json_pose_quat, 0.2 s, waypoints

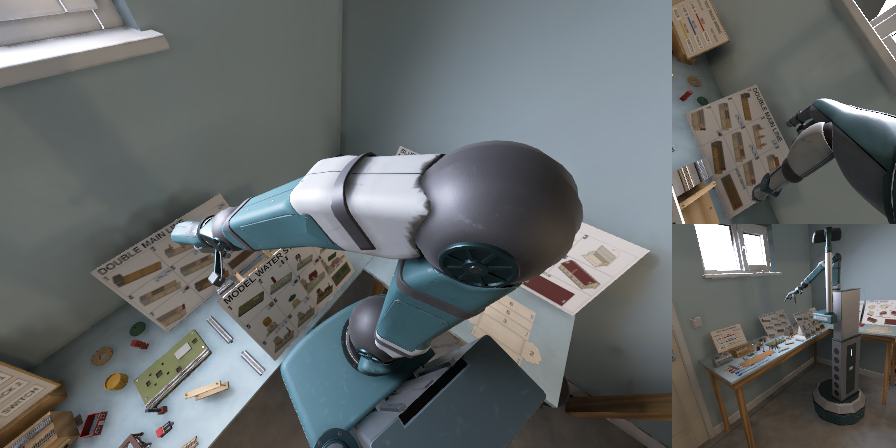R 438 244 385, 37 4 -93, 68 68 29, 72, tips 15 -12 123, 15 106 124, 6 43 74. Base. Camera 4 132 858, 53 -34 -78, -54 -84 0
{"arm": {"position": [0.438, 0.244, 0.385], "rotation": [0.163, 0.392, 0.901, 0.092], "gripper": 0.072, "thumb": [0.015, -0.012, 0.123], "index": [0.015, 0.106, 0.124], "middle": [0.006, 0.043, 0.074]}, "base": [0.000, 0.000, 0.000]}

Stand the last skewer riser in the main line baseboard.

{"arm": {"position": [0.376, 0.324, 0.372], "rotation": [0.118, 0.300, 0.944, 0.073], "index": [0.015, 0.106, 0.123], "middle": [0.006, 0.044, 0.073]}, "base": [0.000, 0.000, -0.001]}
